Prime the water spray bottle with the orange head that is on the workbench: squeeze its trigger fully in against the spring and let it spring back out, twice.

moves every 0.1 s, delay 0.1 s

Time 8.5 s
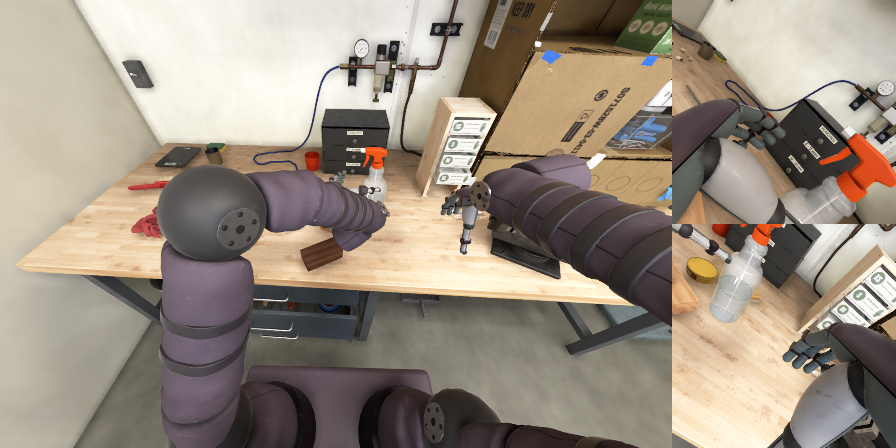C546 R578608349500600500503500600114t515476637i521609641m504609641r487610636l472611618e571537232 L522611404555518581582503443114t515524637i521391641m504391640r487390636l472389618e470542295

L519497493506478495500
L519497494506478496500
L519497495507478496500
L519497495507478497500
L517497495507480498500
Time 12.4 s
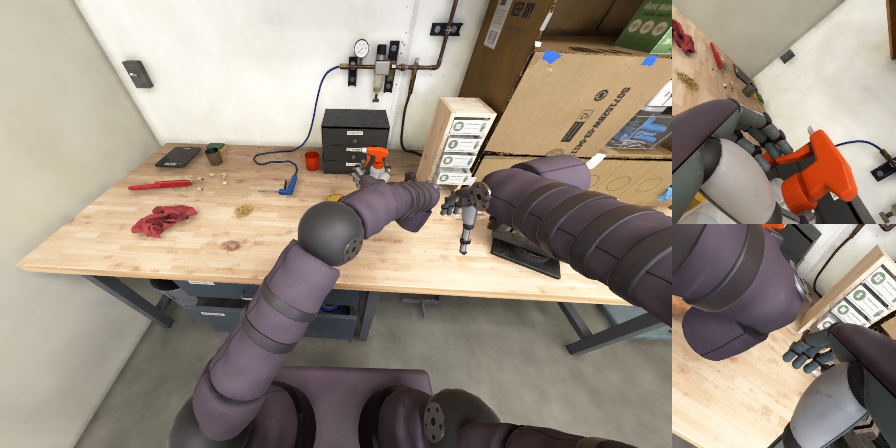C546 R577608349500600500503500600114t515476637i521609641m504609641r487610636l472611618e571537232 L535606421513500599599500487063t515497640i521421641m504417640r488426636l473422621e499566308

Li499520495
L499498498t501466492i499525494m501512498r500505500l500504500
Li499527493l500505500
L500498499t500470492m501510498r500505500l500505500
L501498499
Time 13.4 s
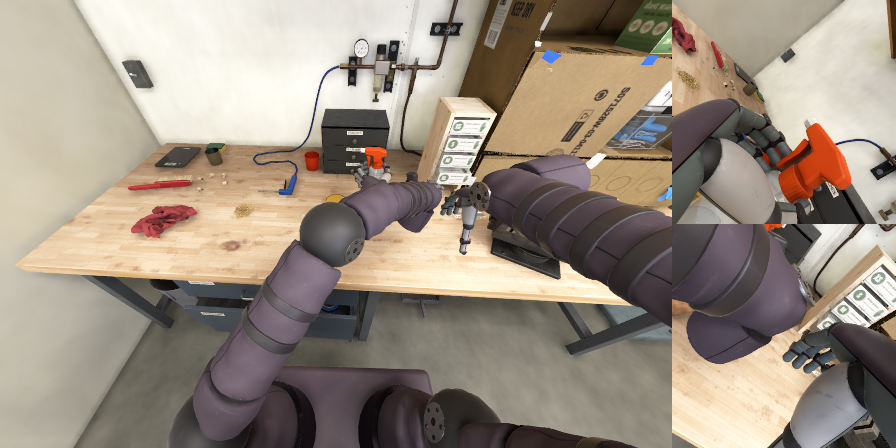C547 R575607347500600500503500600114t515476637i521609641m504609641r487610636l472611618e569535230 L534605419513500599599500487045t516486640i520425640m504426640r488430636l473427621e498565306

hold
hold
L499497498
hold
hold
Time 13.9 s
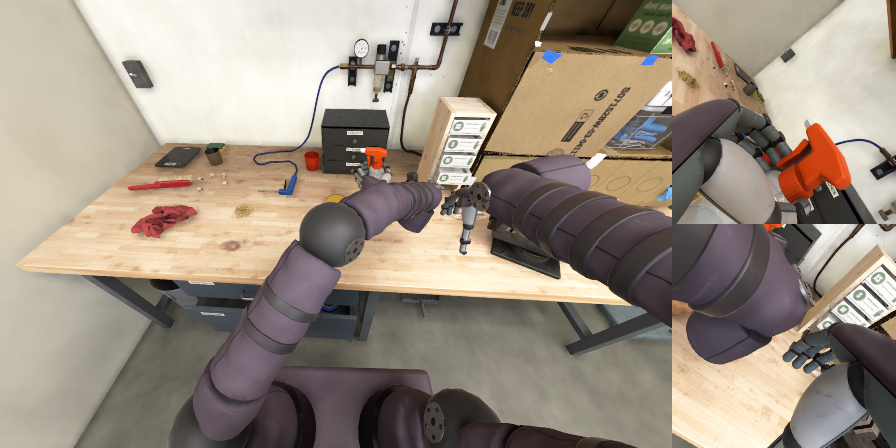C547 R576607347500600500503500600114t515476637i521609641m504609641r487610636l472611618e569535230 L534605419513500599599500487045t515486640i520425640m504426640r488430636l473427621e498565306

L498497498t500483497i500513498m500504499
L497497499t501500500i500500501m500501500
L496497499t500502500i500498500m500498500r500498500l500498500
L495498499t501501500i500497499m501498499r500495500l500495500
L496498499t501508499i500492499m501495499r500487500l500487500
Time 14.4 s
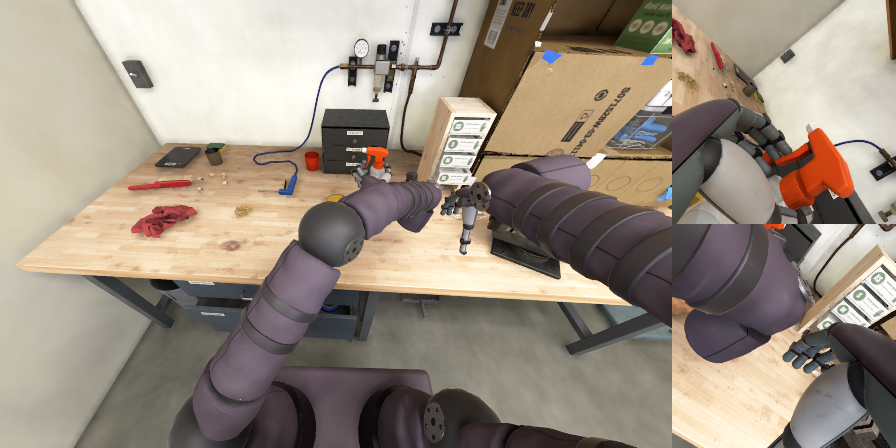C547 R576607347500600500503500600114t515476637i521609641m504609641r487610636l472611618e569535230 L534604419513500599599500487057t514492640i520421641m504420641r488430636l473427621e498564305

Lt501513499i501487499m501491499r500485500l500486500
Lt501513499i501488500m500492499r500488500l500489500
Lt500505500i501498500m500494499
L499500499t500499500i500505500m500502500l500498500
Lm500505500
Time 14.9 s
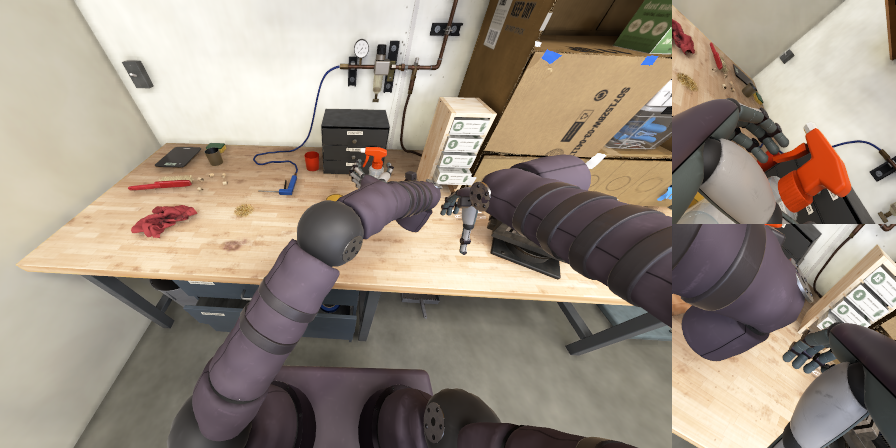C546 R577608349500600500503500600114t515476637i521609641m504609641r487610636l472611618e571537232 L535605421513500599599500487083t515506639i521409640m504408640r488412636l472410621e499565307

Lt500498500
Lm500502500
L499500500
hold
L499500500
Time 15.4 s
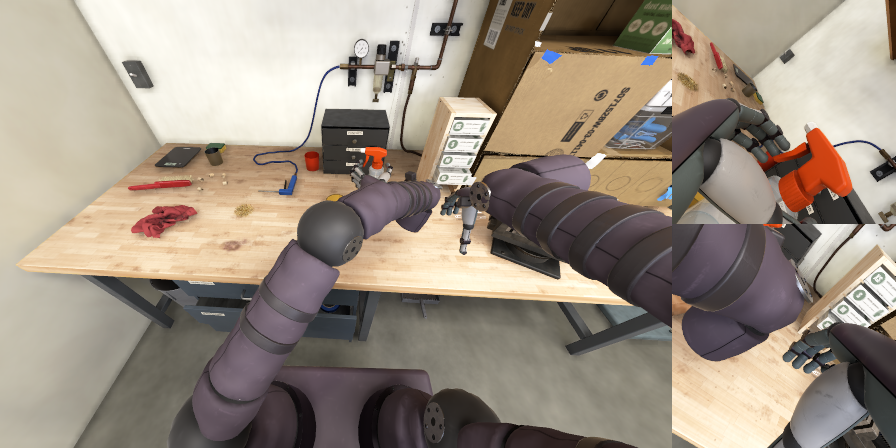C546 R577608349500600500503500600114t515476637i521609641m504609641r487610636l472611618e571537232 L535605421513500599599500487076t515503639i521413640m504412640r488412636l472410621e499565308

hold
hold
L499500498t500489500i500512500m500512500r500512500l500512500
hold
L500500498t500489500i500512500m500499500r500512500l500511500
L502500498t500497501i500502500m499501500r500503500l500502500
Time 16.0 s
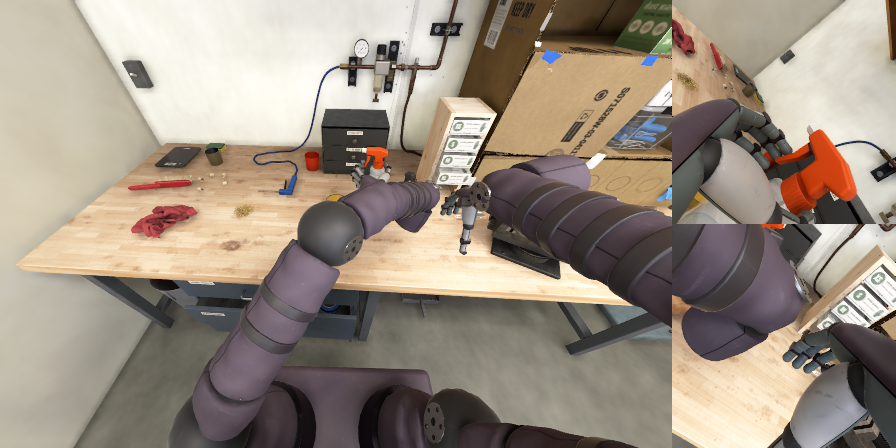C546 R577608349500600500503500600114t515476637i521609641m504609641r487610636l472611618e571537232 L535606421513500599599500487061t515496639i521421641m505419641r488423636l472421621e499565308

L503500498500500500500t501482499i499510498m499506498
L503500498t502468496i499518496m500513497
Lt502464494i499522495m500513497
Lt501466493i499525494m501514498r500502500l500502500
Li499527493m501512498r500504500l500504500
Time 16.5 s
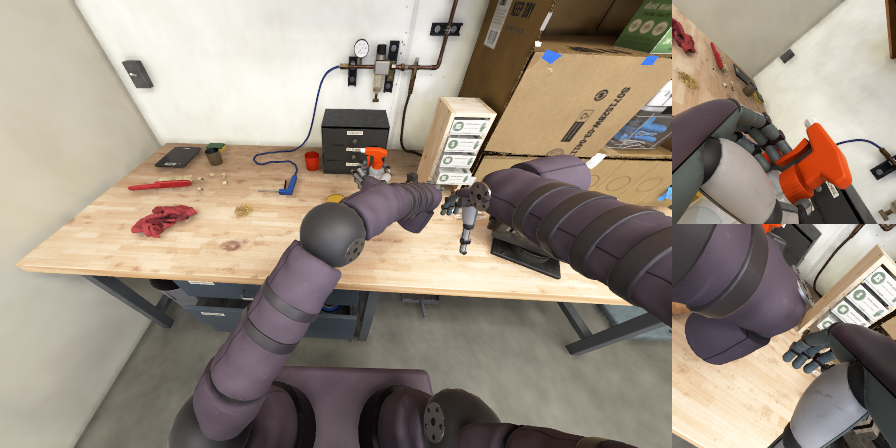C546 R578608349500600500503500600114t515476637i521609641m504609641r487610636l472611618e571537232 L536606421513500599599500487047t517485640i521423640m504424639r487425636l472422621e500566308

L498498499t500470492r500505500l500505500
Lt500469492i499526493m500510498r500504500l500504500
Lt500468491m500509498
hold
hold
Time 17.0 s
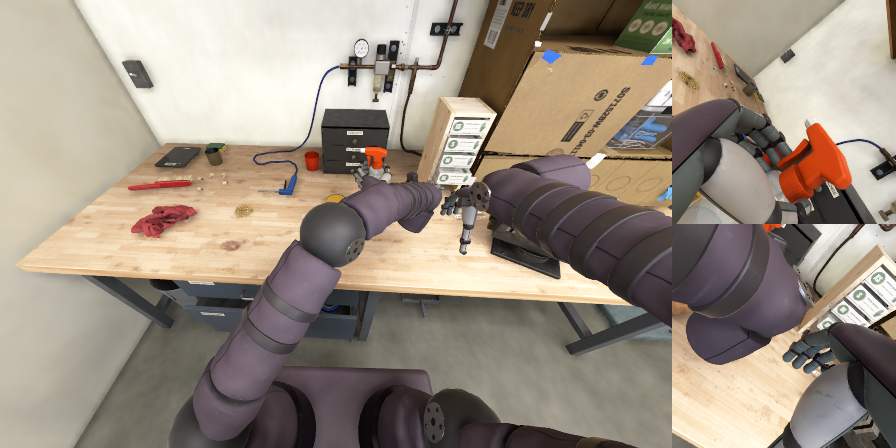C547 R576607347500600500503500600114t515476637i521609641m504609641r487610636l472611618e569535230 L534605419513500599599500487045t516486640i520425640m504427640r488430636l472428621e498565306

L499497498
hold
hold
L498497498t500483497i500513497m500504499
Lt501500500i501500500m500501500
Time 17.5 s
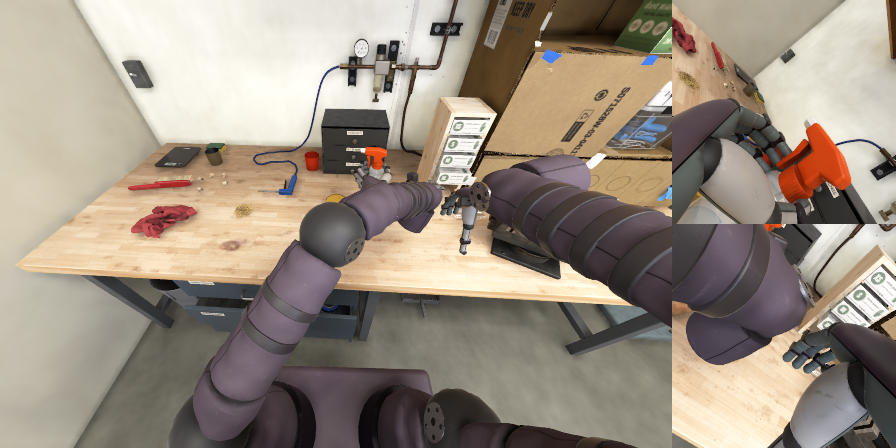C547 R576607347500600500503500600114t515476637i521609641m504609641r487610636l472611618e569535230 L534605419513500599599500487045t516486639i520425640m504427640r488430636l472428621e498565305

L498496499t500502500i500498500m500498500r500498500l500498500
L498497499t501501500i500497500m500498500r500495500l500495500
L498498499t501508499i500492500m501495499r500487500l500487500
Lt501521499i500479499m501484499r500480500l500478500
L498499497t502530497i500468498m501477499r500473500l500471499
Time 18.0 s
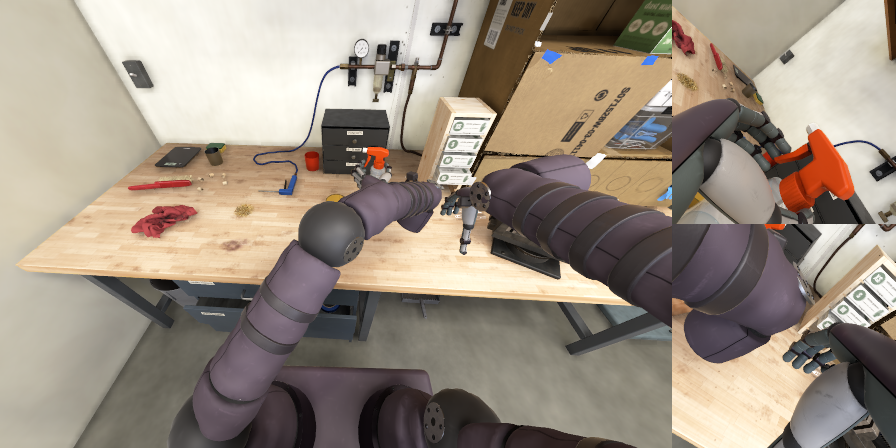C546 R577608349500600500503500600114t515476637i521609641m504609641r487610636l472611618e571537232 L535605421513500599599500487067t515497640i520416641m504415641r487421636l472418621e499565307

L498500495t500520499i501481500m501473498r500480500
L497500488t500506500i501496500m500490499r500487499
L496499481t499499501i501505501m500502500
L495499470
L494499462
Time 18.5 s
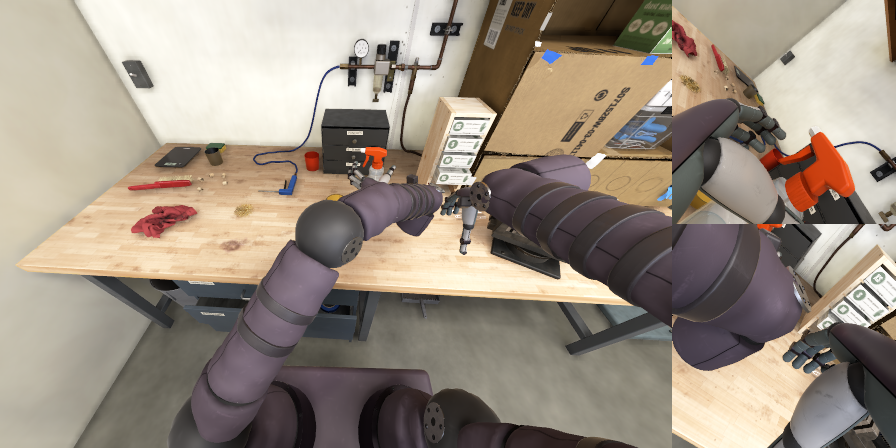C546 R577608349500600500503500600114t515476637i521609641m504609641r487610636l472611618e571536232 L535605416513500599599500487112t515521639i521395641m504393640r487395636l472392620e499563306

L494499458e496480478
L493499461
L494499469
L496499478
L498499488500500500500
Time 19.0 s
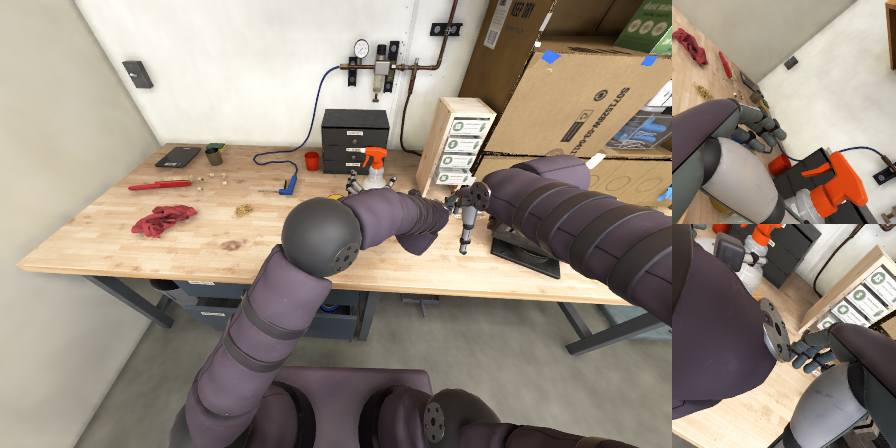C546 R577608349500600500503500600114t515476637i521609641m504609641r487610636l472611618e571536232 L532605401514500599599500486111t515521639i521395641m504395640r487395636l472392620e496556298

L498499494
hold
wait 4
L500499499
hold
hold
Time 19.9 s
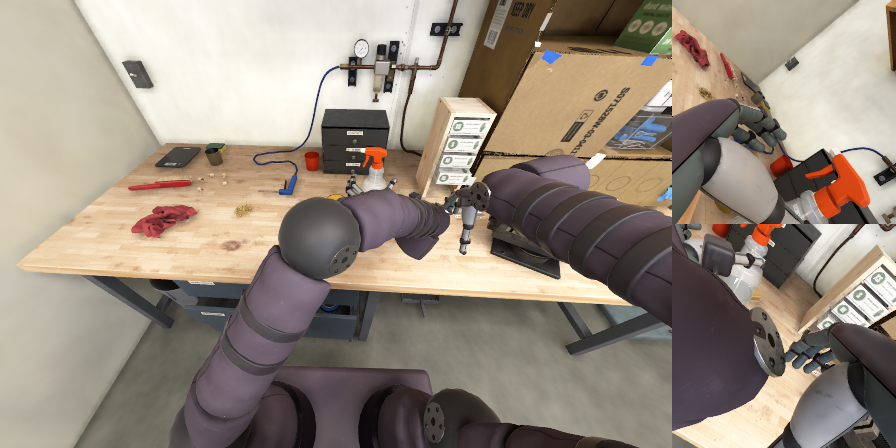C546 R577608349500600500503500600114t515476637i521609641m504609641r487610636l472611618e571536232 L532605399514500599599500486111t515521639i521395641m504395640r487395636l472392620e496555297

hold
hold
hold
hold
hold
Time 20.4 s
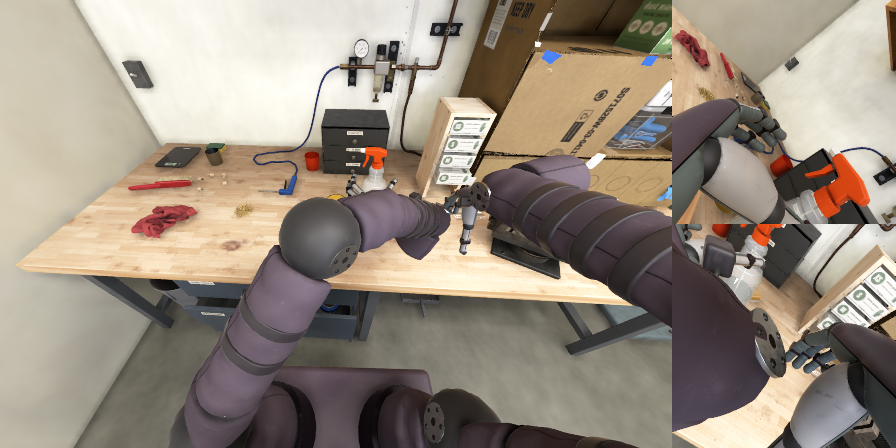C546 R577608349500600500503500600114t515476637i521609641m504609641r487610636l472611618e571536232 L532605399514500599599500486111t515521639i521395641m504395640r487395636l472392620e496555297

hold
hold
hold
hold
hold
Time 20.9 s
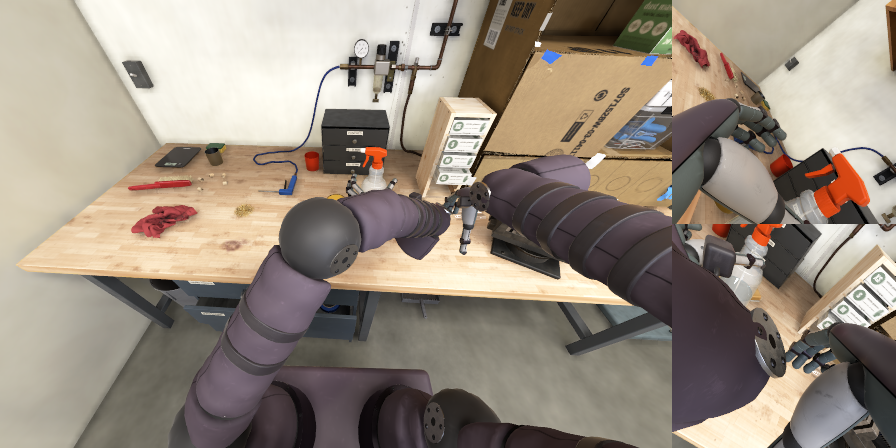C546 R577608349500600500503500600114t515476637i521609641m504609641r487610636l472611618e571536232 L532605399514500599599500486111t515521639i521395641m504395640r487395636l472392620e496555297

done
